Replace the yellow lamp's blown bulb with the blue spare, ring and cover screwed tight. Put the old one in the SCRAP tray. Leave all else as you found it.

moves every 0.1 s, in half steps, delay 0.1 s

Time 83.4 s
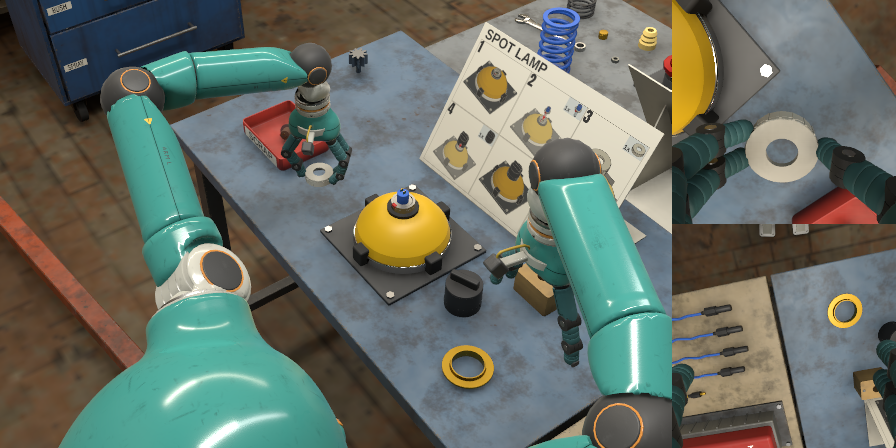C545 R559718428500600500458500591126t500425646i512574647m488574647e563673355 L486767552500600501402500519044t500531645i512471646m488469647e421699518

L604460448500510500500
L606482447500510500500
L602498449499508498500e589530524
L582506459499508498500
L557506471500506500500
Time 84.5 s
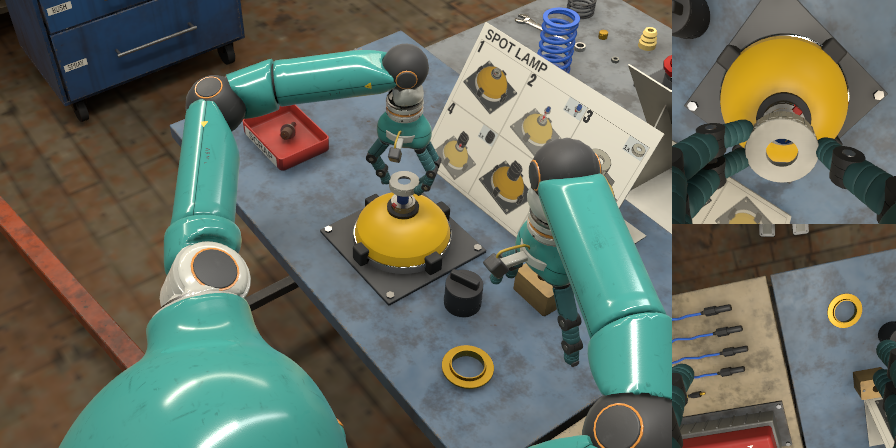C545 R559718428500600500458500591126t500425646i512574647m488574647e563673355 L522759535500600500405500530044t500531645i512471646m488469647e449711527

L500518500500494500500
L497524499500494500500
L499526498
L499524498
L500520500
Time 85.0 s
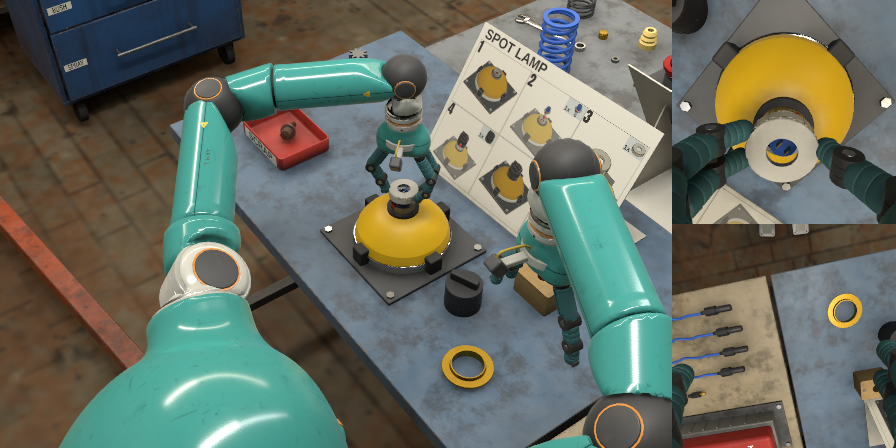C545 R559718428500600500458500591126t500425646i512574647m488574647e563673355 L521764535500600500403500526044t500531645i512471646m488469647e448712527

L500516500
L500514500
L500510500
L500506500
L501504502
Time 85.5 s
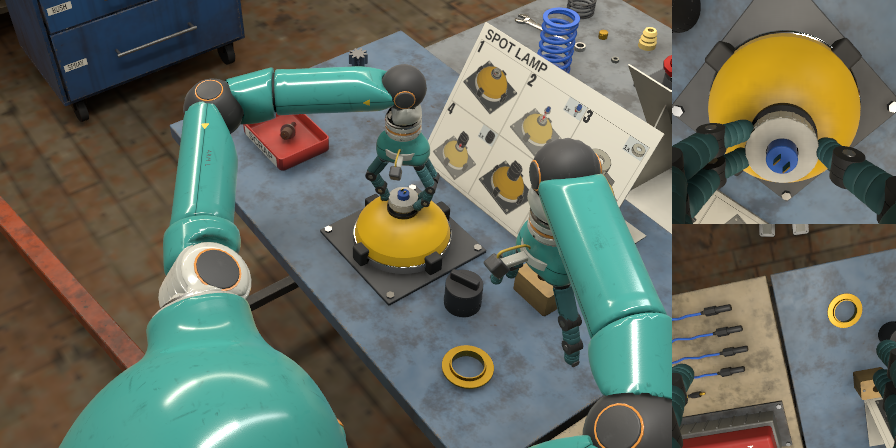C545 R559718428500600500458500591126t500425646i512574647m488574647e563673355 L521768535500600500404500526044t500531645i512471646m488469647e447713527

hold
hold
L501504502500546500500t500481495i500512498m500516496
L501504502502592499500t500476492i500516496m500520494
L501502502502608499500i500517496
L501502502503610501500t500475492
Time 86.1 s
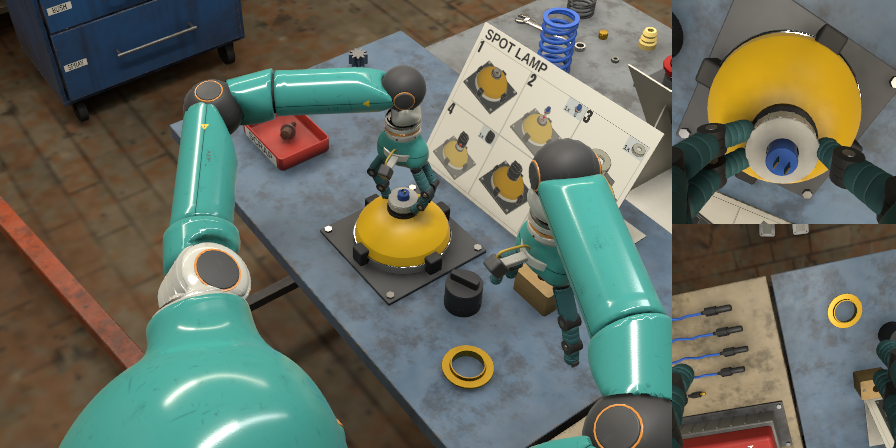C545 R559718428500600500458500591126t500425646i512574647m488574647e563673355 L521768535501600500417500556043t500531645i512471646m488470647e447713527

L501502502503612501500
L503502501500610500500
L503502501500610500500
L502502499502610499500e502496499
L502502499502608499500
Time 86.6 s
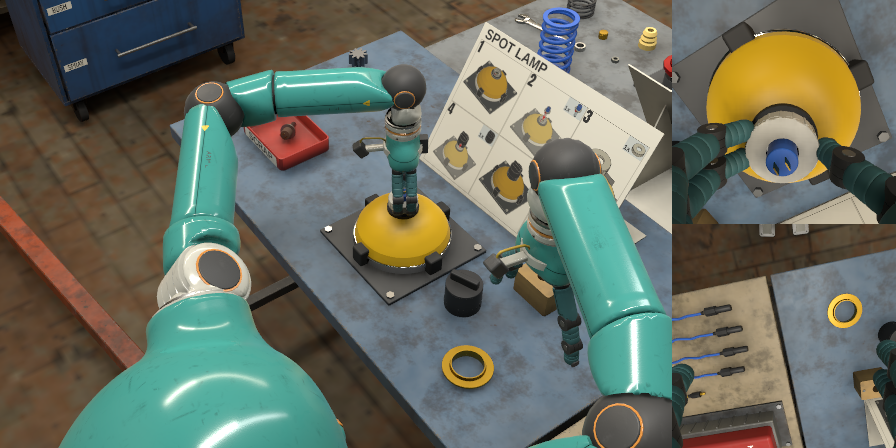C545 R559718428500600500458500591126t500425646i512574647m488574647e563673355 L521768535500600500506500600043t500530645i512471646m488470646e448714528

L502502499502610499500
L501502497502610499500
L501502497502610499500
L501502497503610501500
L499502498503610501500
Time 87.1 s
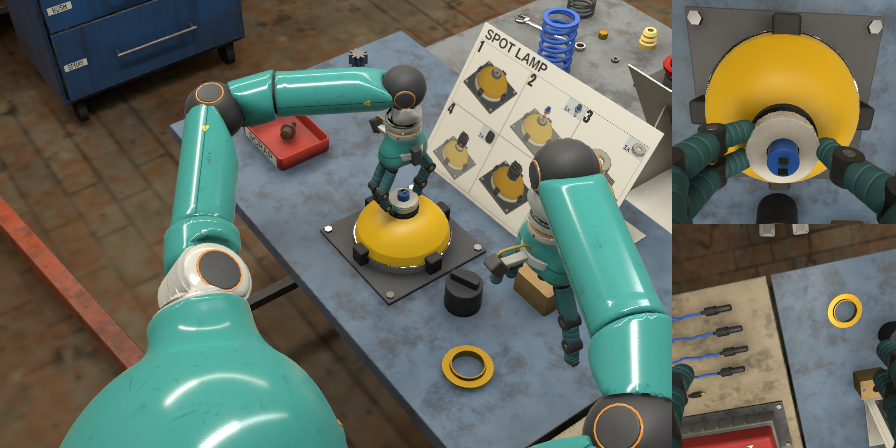C545 R559718428500600500458500591126t500425646i512574647m488574647e563673355 L522769536501600500588500547043t500531645i512472646m488470646e448714528

L498502496502610499500
L498502496500610500500e497496499
L498502496500608500500
L496502497502610499500
L496502497502610499500
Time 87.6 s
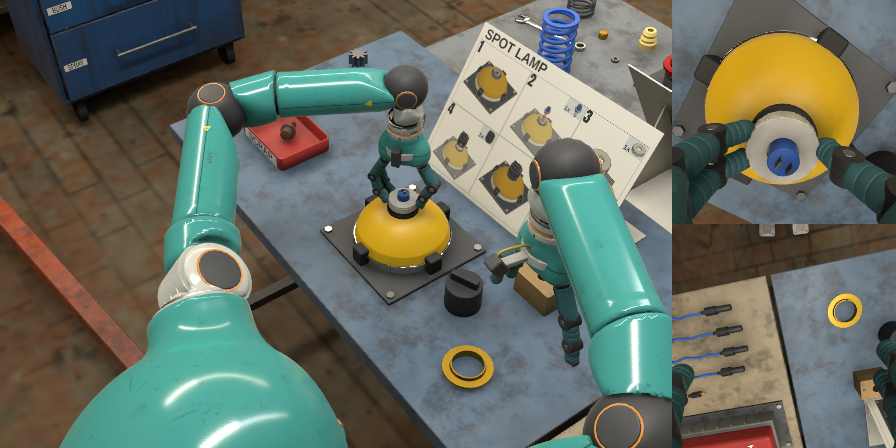C545 R559718428500600500458500591126t500425646i512574647m488574647e563673355 L522769535500600500585500448043t500531645i512472646m488470646e448715528

L496502497501608502500
L496502500501608502500
L496502500500608500500
L496502500502610499500e493496499
L496502500502610499500
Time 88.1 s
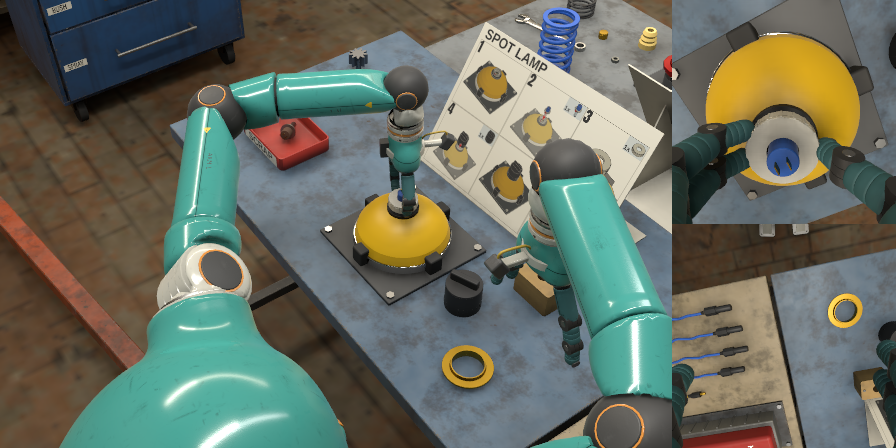C545 R559718428499600500458500591126t500425646i512574647m488574647e563673355 L522769535500600500499500400043t500531645i512471646m488470646e448716528

L496502502503610501500
L496502502501610502500
L496502502501608502500
L497502504502600499500
L497502504502562499500
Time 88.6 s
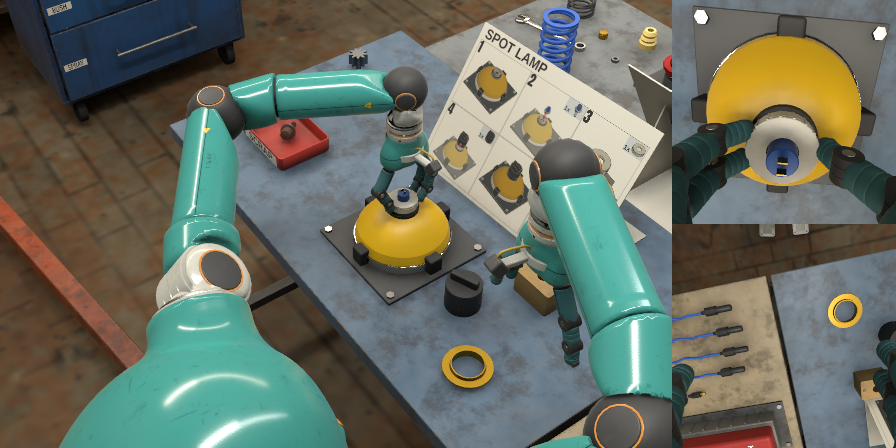C545 R559718428499600500458500591126t500425646i512574647m488574647e563673355 L522769535500600500413500450043t500530645i512471646m488470646e448716528

L499502503500522500500
L499502503
hold
Lt500481494i500512497m500515496
Lt500493498i500504499m500505499
Lt500501500i500499500m500499500
Lt500502500i500498500m500498500
Lt500503500i500497500m500497500
Lt500504500i500496500m500496500
